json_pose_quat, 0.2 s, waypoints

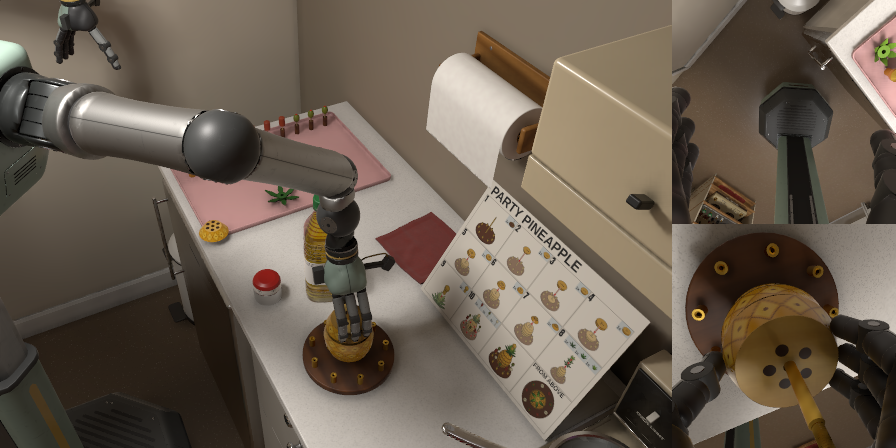R 150 -703 120, -16 -15 -98, -82 -53 21, 81, tips 0 -52 145, 23 41 146, 0 47 147, -23 41 147. L 570 124 309, 0 0 -100, 0 -100 0, 126, tips 0 76 145, 23 -74 147, 0 -74 147, -23 -74 147. Base. Camera -616 -944 1113, 69 24 -68, 33 -94 0
{"right": {"position": [0.150, -0.703, 0.120], "rotation": [0.104, 0.875, -0.471, -0.034], "gripper": 0.081, "thumb": [0.000, -0.052, 0.145], "index": [0.023, 0.041, 0.146], "middle": [0.000, 0.047, 0.147], "ring": [-0.023, 0.041, 0.147]}, "left": {"position": [0.570, 0.124, 0.309], "rotation": [0.001, -1.000, 0.000, 0.001], "gripper": 0.126, "thumb": [0.000, 0.076, 0.145], "index": [0.023, -0.074, 0.147], "middle": [0.000, -0.074, 0.147], "ring": [-0.023, -0.074, 0.147]}, "base": [0.000, 0.000, 0.000]}

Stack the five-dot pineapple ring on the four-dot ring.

{"right": {"position": [0.150, -0.702, 0.121], "gripper": 0.082, "thumb": [0.000, -0.053, 0.145], "index": [0.023, 0.042, 0.146], "ring": [-0.023, 0.042, 0.147]}}
